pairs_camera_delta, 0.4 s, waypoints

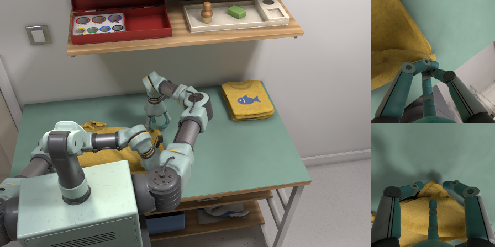R -128 9 1665, -1 71 71, 42 65 -64, 44, tips 0 -30 146, 26 15 147, -26 15 147. L -85 199 1458, 33 64 70, 93 -35 -13, 11, tips 0 -10 141, 9 9 137, 16 -9 141. Base. Camera 1993, 1 -71 -70

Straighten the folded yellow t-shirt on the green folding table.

R: position x=-1 y=+4 z=+2 rotation rx=-0.2 ry=+0.0 rz=+0.0 grip=-1 thumb thumb_x=+0 thumb_y=+0 thumb_z=+0 index index_x=+0 index_y=+1 index_z=+0 middle middle_x=+0 middle_y=+0 middle_z=+0 | L: position x=+0 y=+0 z=+3 rotation rx=+0.1 ry=+0.0 rz=+0.0 grip=+17 thumb thumb_x=+0 thumb_y=-13 thumb_z=-12 index index_x=-17 index_y=-5 index_z=-8 middle middle_x=+13 middle_y=+26 middle_z=-21
